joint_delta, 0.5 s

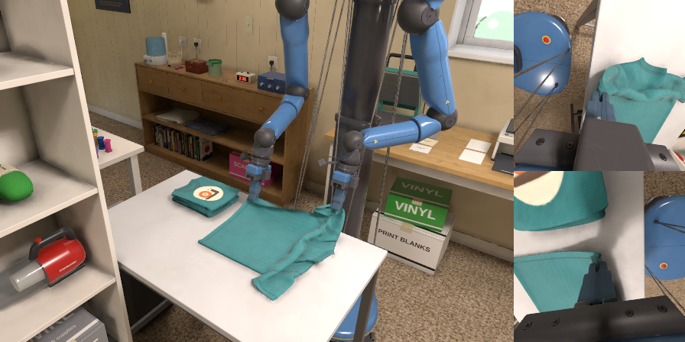R joints -12 -24 105 -3 -64 -79, 335 -173 52, 29 1 -96, -96 -3 -29, 4. L joints -38 -33 118 -11 -72 132, 258 127 95, 29 1 -96, 96 3 29, 3. Torso joints 836. Base. Camera 1320 591 823, -70 -54 -47, -61 79 2

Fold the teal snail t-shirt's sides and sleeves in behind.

R573506472525476418496 L414533431517486585497 B500500500
